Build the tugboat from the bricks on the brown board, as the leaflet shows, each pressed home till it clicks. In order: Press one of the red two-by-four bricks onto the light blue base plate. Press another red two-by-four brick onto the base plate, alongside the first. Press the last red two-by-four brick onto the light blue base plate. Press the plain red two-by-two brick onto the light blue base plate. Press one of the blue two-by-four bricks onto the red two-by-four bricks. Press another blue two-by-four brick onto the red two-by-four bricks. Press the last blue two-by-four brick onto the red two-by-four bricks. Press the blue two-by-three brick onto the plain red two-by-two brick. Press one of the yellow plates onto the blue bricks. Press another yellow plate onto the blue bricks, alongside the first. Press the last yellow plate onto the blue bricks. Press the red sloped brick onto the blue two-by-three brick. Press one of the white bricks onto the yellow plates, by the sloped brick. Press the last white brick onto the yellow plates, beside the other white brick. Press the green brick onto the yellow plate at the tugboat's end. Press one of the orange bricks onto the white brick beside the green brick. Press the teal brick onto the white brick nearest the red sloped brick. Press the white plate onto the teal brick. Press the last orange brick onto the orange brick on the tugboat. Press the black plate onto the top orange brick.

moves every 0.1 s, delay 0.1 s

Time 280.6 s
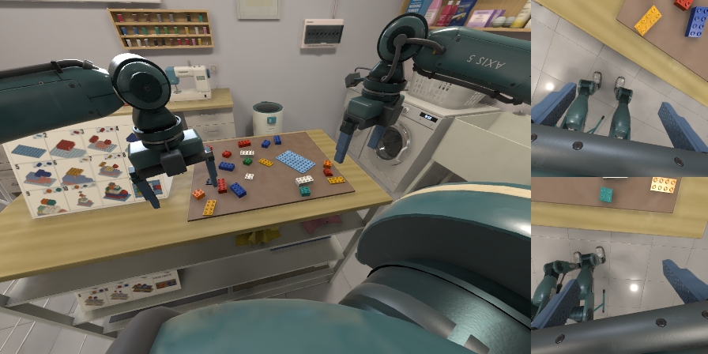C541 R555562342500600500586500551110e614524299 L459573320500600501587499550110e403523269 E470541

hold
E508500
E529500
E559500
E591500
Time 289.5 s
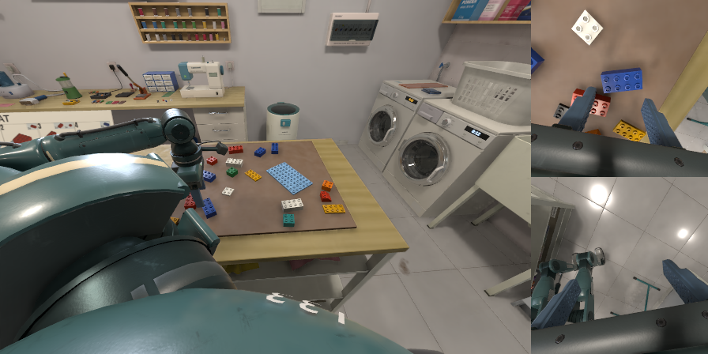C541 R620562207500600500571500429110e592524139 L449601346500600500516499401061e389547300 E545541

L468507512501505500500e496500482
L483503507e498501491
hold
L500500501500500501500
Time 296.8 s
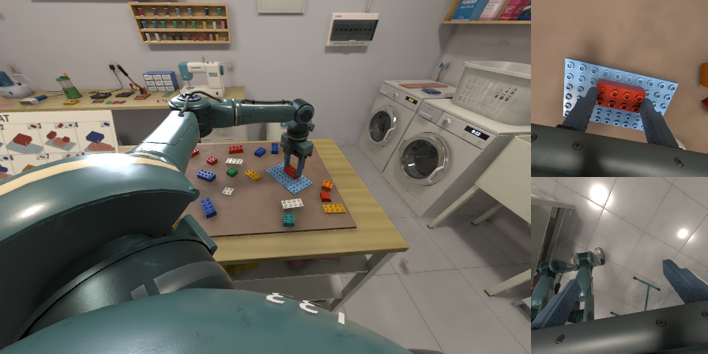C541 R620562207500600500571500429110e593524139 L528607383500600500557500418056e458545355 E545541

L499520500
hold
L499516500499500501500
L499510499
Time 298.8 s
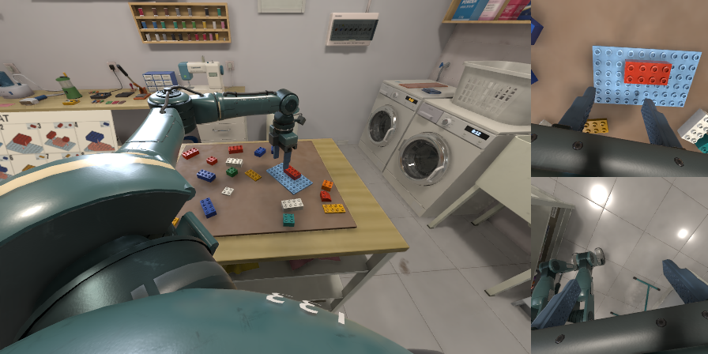C541 R620562206500600500571500429110e593524139 L511601388500600500537500407061e444542352 E545541

L448502517500518500500
L447501517500518500500
L448501517500518500500
L448501517500518500500
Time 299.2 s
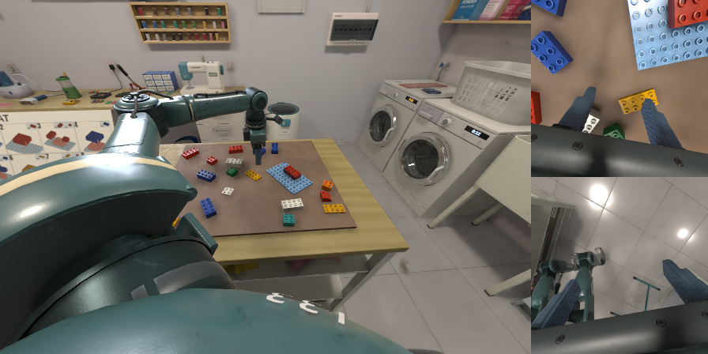C541 R620562206500600500571500429110e593524139 L488602396500600500511500401061e430543348 E545541

L448501517499518500500
L448502517500518500500
L448502517500518500500
L448501517500518500500
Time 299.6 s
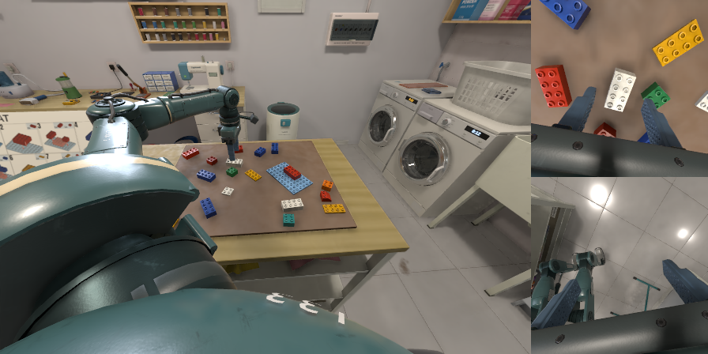C541 R620562206500600500571500429110e593524139 L466603404500600500484500401061e422544343 E545541

L448501517500519500500
L448501517500519501500
L448501517500518500500
L448501517501518500500
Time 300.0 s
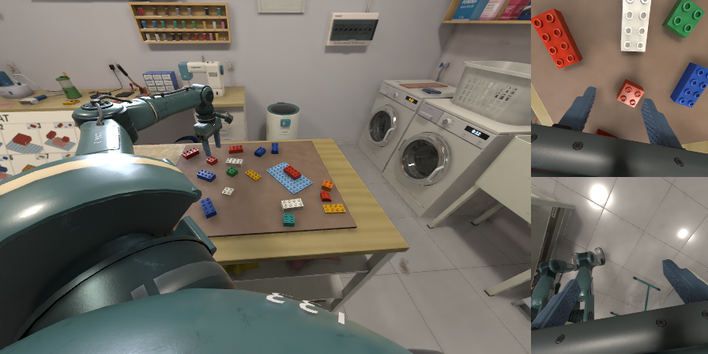C541 R620562206500600500571500429110e592524139 L443603412500600499458499409061e418544341 E545541

L448501517501518500500
L450501517500518500500e511498509
L459501514500515500500e517499512
L470500511501510501500e517501511
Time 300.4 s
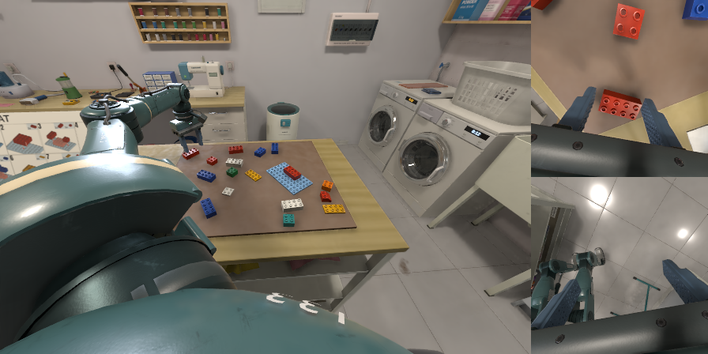C541 R620562206500600500571500429110e593524138 L422604418501600499437500422061e423544344 E545541

L483500506501505501500e511502507
Le505499503
L500500501
L501500501
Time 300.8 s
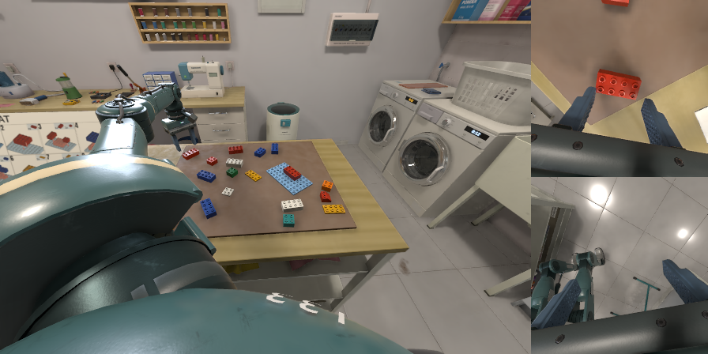C541 R620563206500600500571500429110e593524139 L418604420500600500434500425061e426545345 E545541

hold
L501501500
L503506500
L505512499
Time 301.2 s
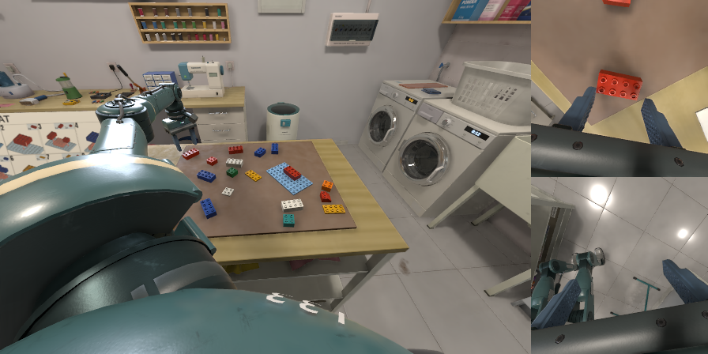C541 R620563207500600500571500429110e592524139 L418605420500600500434500425061e426545345 E545541

L505513499
L501510500
L500506500
L500504500
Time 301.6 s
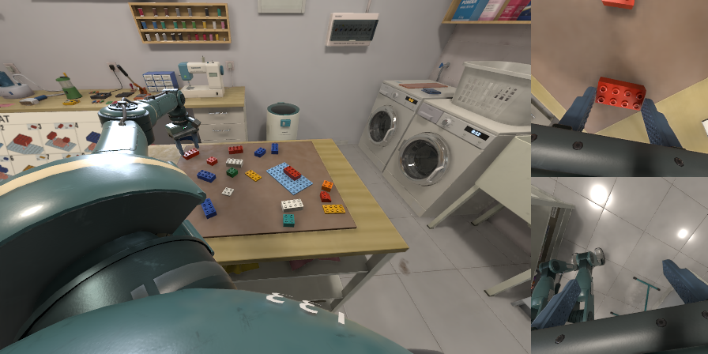C541 R620563206500600500571500429110e592524139 L420610420500600500434500425061e426547345 E545541

hold
hold
L500500500500500500460
L500500500500500500460
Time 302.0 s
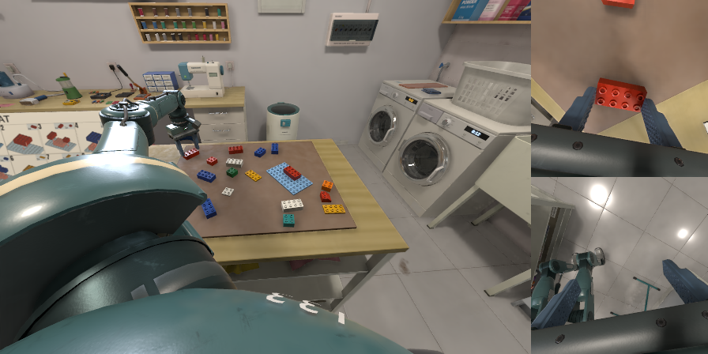C541 R620563206500600500571500429110e592524139 L420610420500600500434500425057e426547345 E545541

L500500500500500500460
L500500500500500500490
L500500500500500500490
L500500500500500500490
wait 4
L502487499500497500500
L506474498500493500500
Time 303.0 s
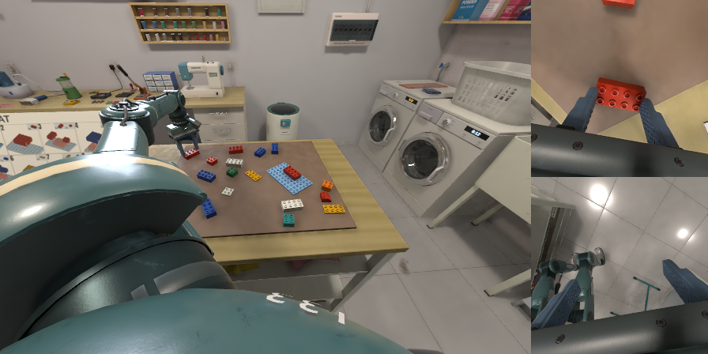C541 R620563206500600500571500429110e593524138 L420608420500600500435500424056e425546345 E545541

L519473492500489500500
L533479486499485500500
L544488482499483500500
L549495480500482500500
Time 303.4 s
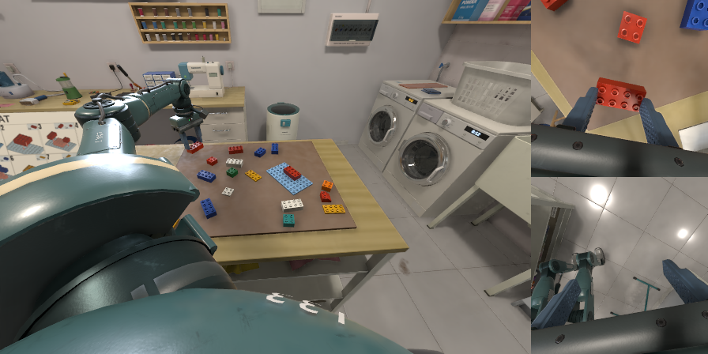C541 R620563206500600500571500429110e593524139 L432599415500600500452500412056e418543341 E545541

L551499479500482500500
L551500479500482499500
L551500480499482499500
L551500480499482500500
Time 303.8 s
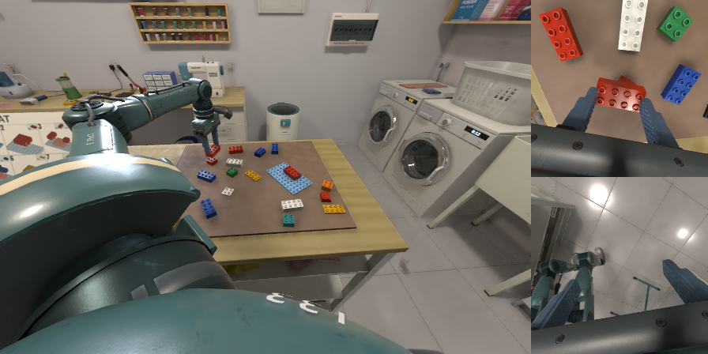C541 R620563206500600500571500429110e593524139 L454598406500600500477500403056e417544340 E545541

L551500480500482500500
Re500500501 L550500480500481500500e512497508
L550499480500481500500e515495510
L551498480500482500500
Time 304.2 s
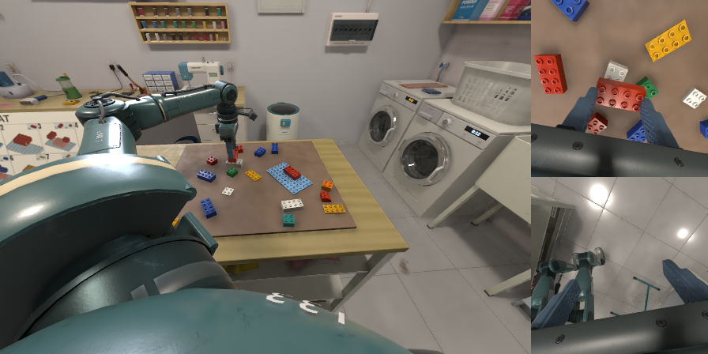C541 R620562206500600500571500429110e592524139 L476598397500600501504501400056e422542343 E545541

L551500479500482500500
L550500480500482500500
L550499480500482499500
L550499480500482499500
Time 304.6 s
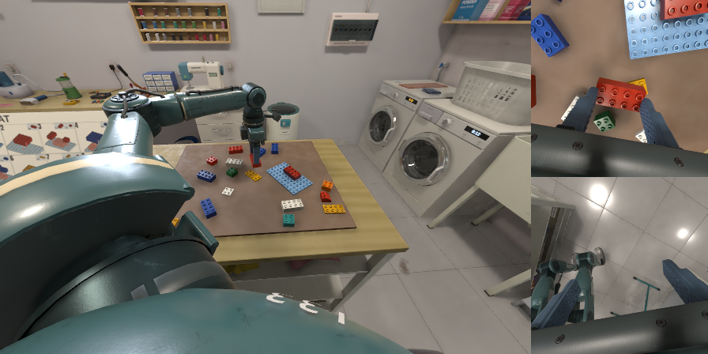C541 R620563206500600500571500429110e592524139 L497598387500600500530500405056e432542348 E545541

L550499480500481500500e533496512
L549500481500482500500e536495511
L538505485500485500500
L525511490500489500500
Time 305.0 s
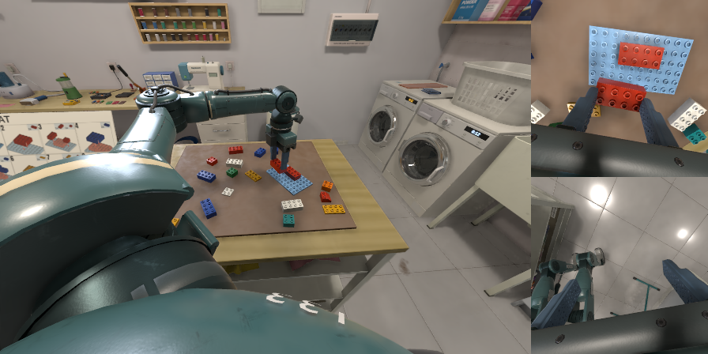C541 R620562207500600500571500429110e592524139 L517598379499600500553500415056e446541353 E545541

L512510495
hold
hold
hold
L500504500500499499500
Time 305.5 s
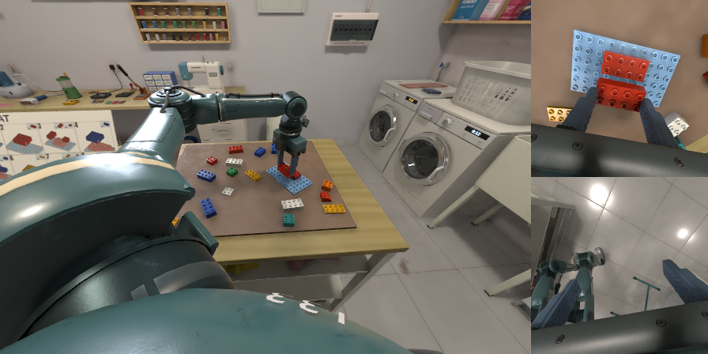C541 R620562206500600500571500429110e592524139 L520600378500600500557500418056e449542353 E545541

L499509500
L500511500
L501511501
L501509501
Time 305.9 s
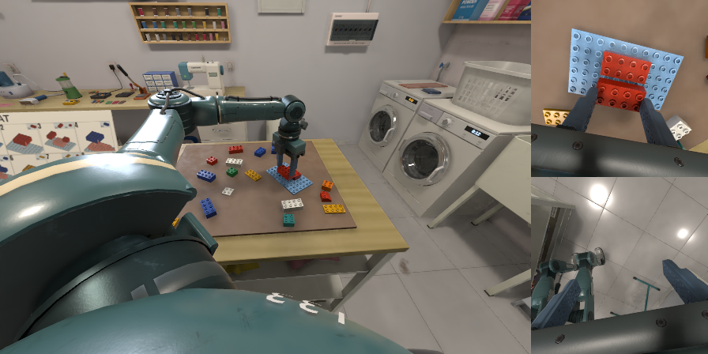C541 R620562206500600500571500429110e592524139 L520604378501600500558499418056e449543353 E545541

L501507501
L501505500
L500504500
L500503500
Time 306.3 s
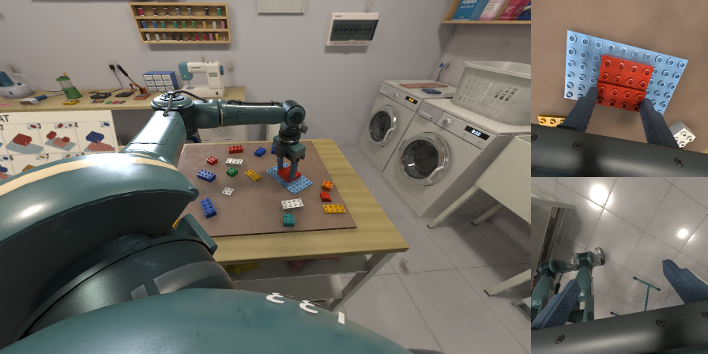C541 R620562206500600500571500429110e592524139 L520607378501600500557500418056e449544353 E545541

hold
hold
L500507500
L499512500
L499516500
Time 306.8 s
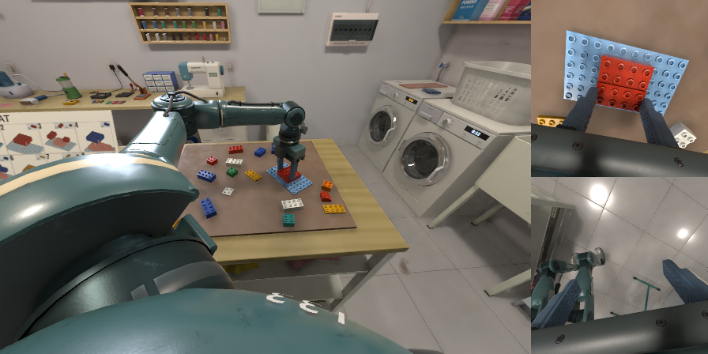C541 R620562207500600500571500429110e593524139 L521607378501600500557500418056e449545354 E545541

L499519500
L499517500
L499515500
L499509500
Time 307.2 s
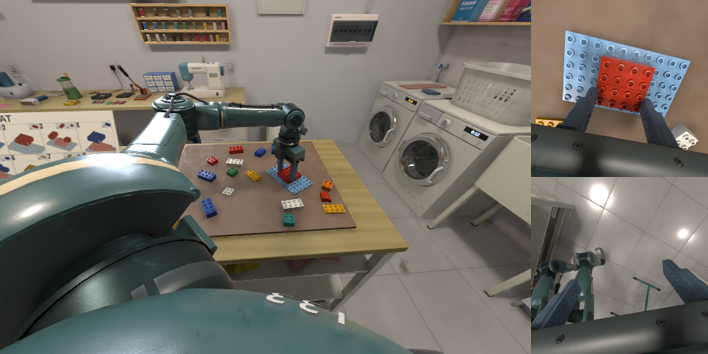C541 R620563207500600500571500429110e593524139 L521608379501600501557500418057e449545354 E545541

L499502500
L500501500
hold
hold
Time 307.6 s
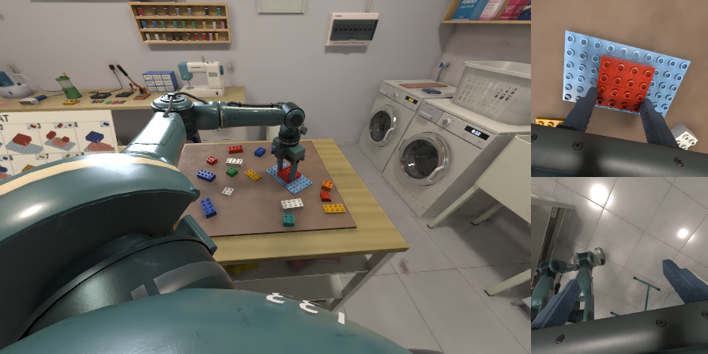C541 R620562207500600500571500429110e592524139 L520608378501600500558500418056e449545353 E545541

hold
L500500500499500500510
L499501500499500500508
L499501500
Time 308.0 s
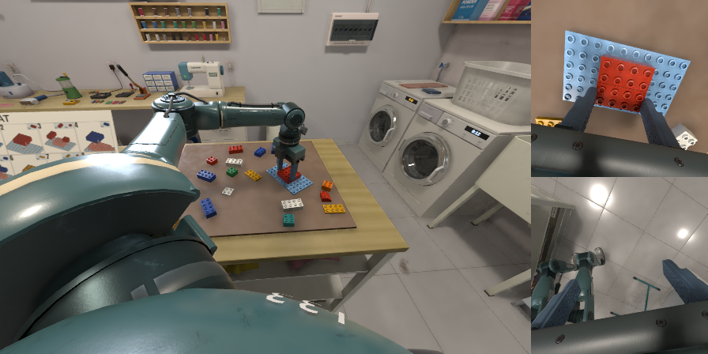C541 R620562206500600500571500429110e592524139 L520608378501600500558499418066e449545353 E545541

L500500500
L500497500
L497488503500496500500
L493479507500491500500
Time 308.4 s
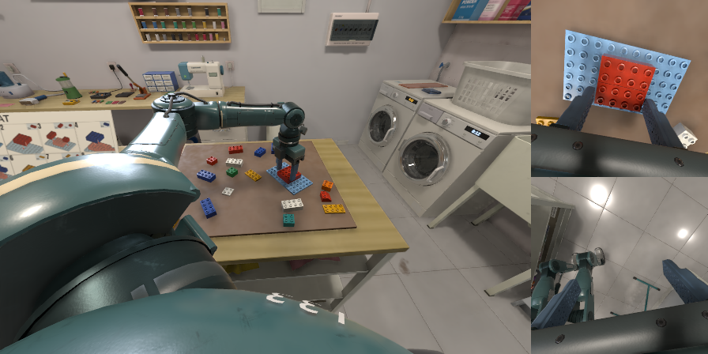C541 R620562206500600500571500429110e592524139 L520606378501600500559499420064e449544353 E545541

L483483516500486500500e491491497
L474492524500482501497
L469500528500481501500
L469502528501481500500
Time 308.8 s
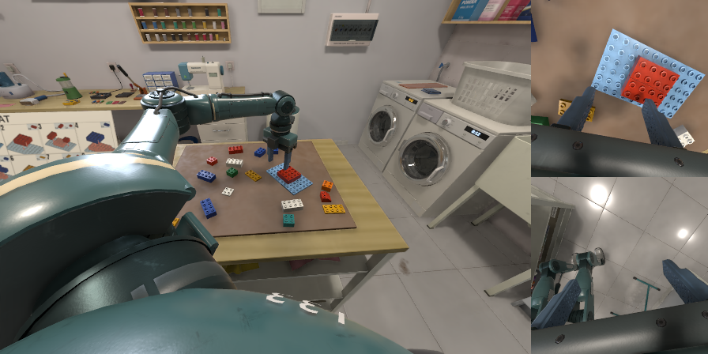C541 R620563206500600500571500429110e592524139 L510602388500600499577499436061e444543352 E545541

L469502528501481500500
L469501528500481500500
L469502528500481500500
L469502528501481501500
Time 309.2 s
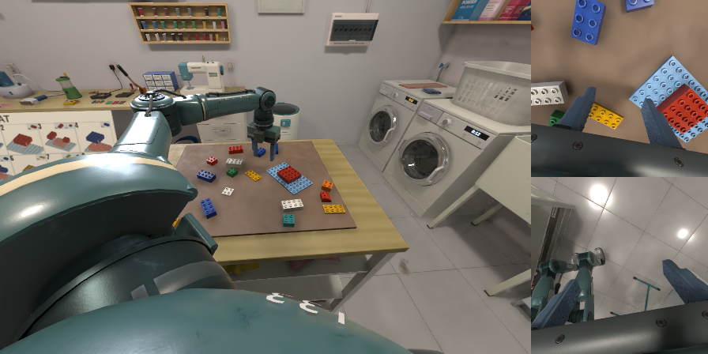C541 R620563206500600500571500429110e592524139 L497603400501600500592499461061e439544351 E545541

L470502528501481501500
L470502528500481500500
L469502528500482500500e504499502
L469501528501481501500e507498503
